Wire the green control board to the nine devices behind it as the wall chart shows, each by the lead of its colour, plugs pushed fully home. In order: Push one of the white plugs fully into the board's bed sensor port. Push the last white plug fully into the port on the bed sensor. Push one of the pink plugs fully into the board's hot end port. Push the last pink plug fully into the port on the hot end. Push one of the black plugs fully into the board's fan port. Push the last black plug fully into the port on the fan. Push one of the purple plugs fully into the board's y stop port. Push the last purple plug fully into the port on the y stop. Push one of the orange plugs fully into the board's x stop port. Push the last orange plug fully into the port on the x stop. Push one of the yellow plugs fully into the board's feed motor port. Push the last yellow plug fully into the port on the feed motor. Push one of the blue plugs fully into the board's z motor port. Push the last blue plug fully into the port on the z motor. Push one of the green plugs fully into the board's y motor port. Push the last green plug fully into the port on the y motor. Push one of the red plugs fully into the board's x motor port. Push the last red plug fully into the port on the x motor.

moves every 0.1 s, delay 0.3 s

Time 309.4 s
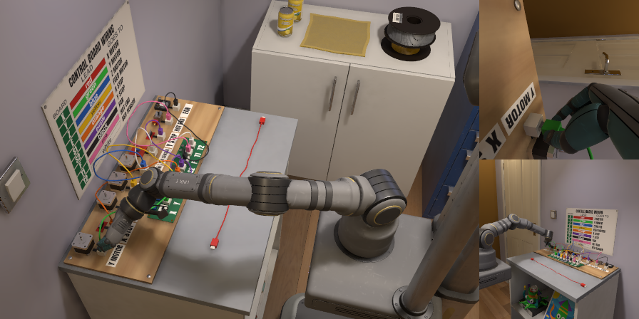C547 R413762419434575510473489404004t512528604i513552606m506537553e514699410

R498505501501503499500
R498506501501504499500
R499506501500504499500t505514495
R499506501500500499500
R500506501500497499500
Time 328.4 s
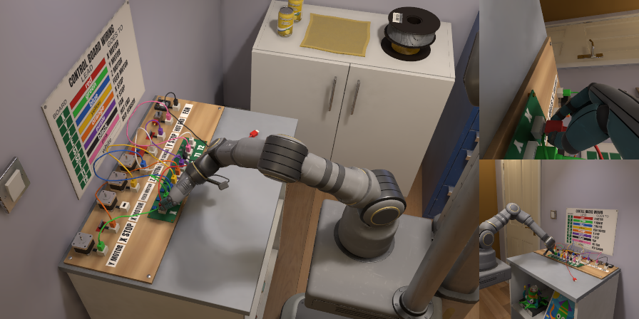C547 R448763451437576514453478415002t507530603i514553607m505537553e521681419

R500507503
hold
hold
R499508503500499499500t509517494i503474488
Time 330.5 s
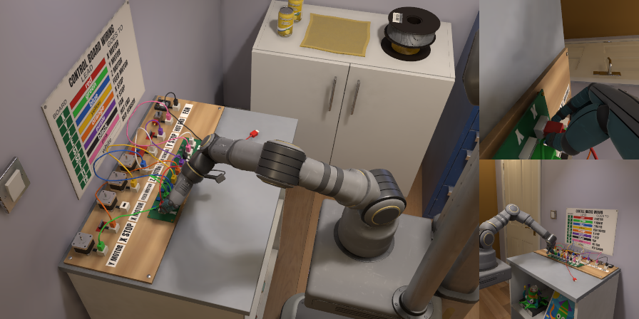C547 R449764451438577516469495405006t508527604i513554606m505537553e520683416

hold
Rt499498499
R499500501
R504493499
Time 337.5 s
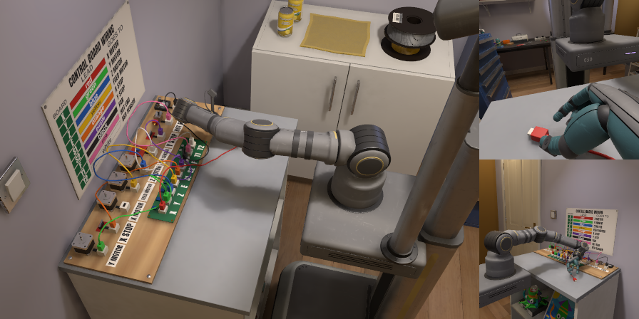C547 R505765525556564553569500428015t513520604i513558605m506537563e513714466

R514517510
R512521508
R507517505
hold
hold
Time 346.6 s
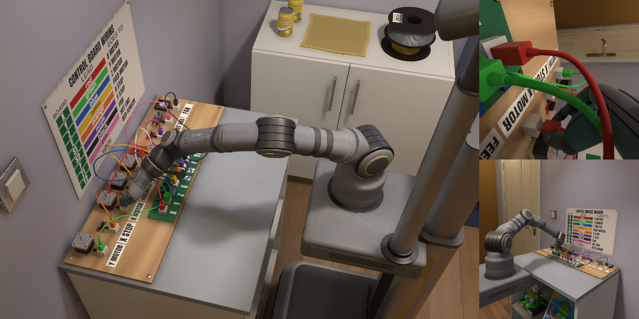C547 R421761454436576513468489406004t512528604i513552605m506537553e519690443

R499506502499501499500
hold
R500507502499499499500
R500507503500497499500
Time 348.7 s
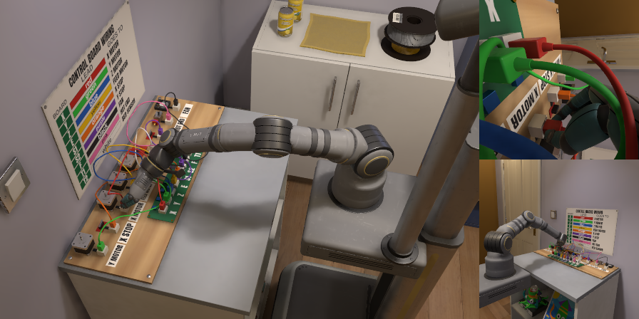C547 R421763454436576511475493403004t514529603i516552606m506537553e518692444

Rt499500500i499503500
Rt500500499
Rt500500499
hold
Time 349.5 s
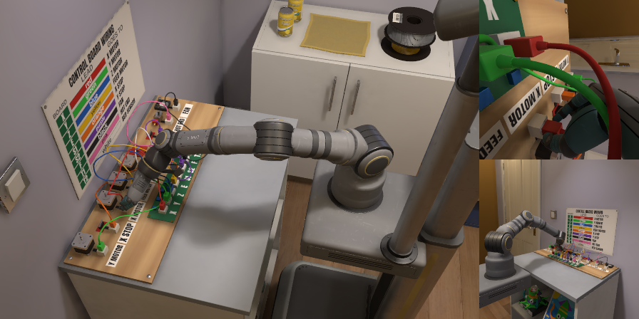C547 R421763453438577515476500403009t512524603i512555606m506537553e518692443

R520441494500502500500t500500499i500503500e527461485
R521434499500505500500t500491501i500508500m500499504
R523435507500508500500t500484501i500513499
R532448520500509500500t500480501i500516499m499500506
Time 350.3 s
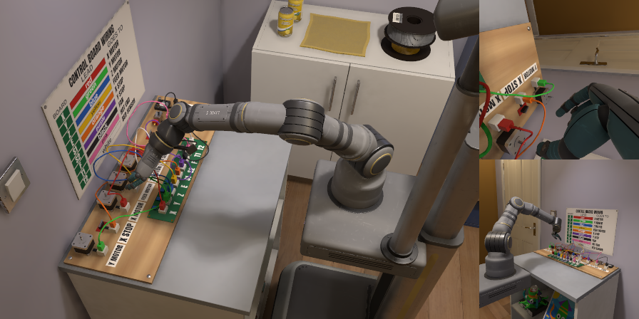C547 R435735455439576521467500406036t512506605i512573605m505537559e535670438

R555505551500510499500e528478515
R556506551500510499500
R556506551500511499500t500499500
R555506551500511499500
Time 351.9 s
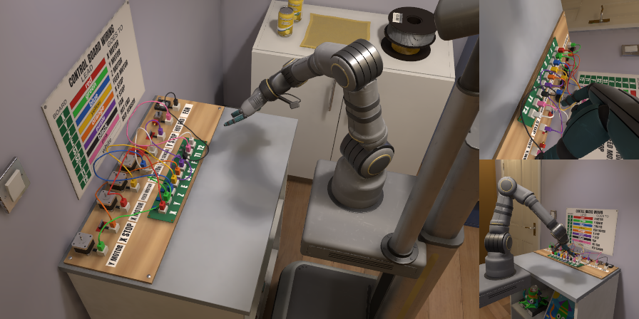C547 R503739518453576544431499428061t513489603i513589603m505537562e559653459

hold
hold
hold
hold
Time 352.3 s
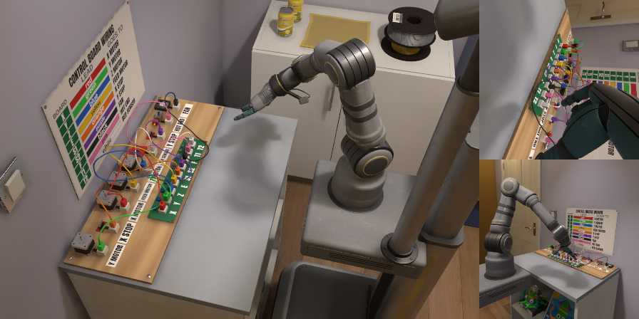C547 R506739521454577545430500428061t513489603i513589603m505537562e557653460

hold
R499500500
hold
hold
hold
R499500501
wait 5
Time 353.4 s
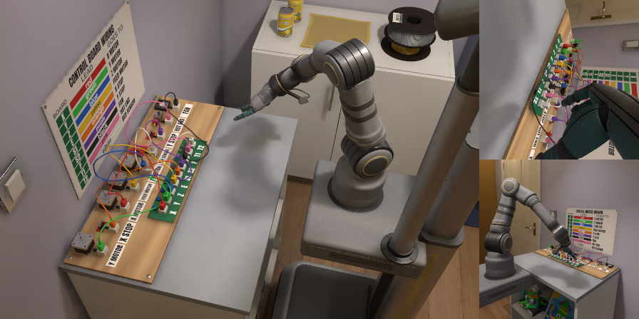C547 R506739521454577545430500428061t513489603i513589603m505537562e557653460

hold
hold
hold
hold
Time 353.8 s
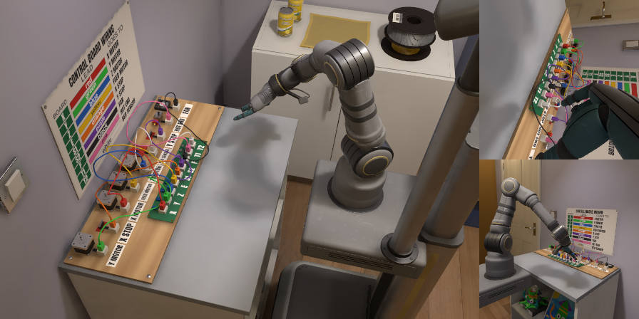C547 R506739521454577545430500428061t513489603i513589603m505537562e557653460

hold
hold
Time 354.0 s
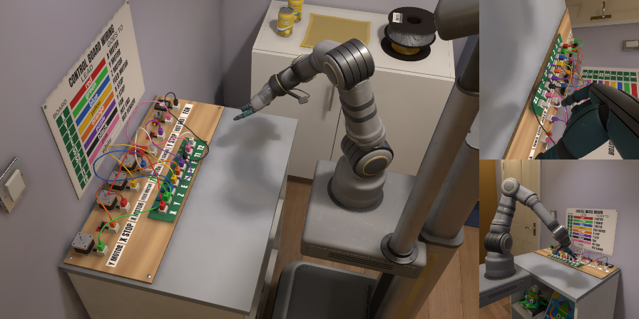C547 R506739521454577545430500428061t513489603i513589603m505537562e557653460

hold
hold
hold
hold
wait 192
done
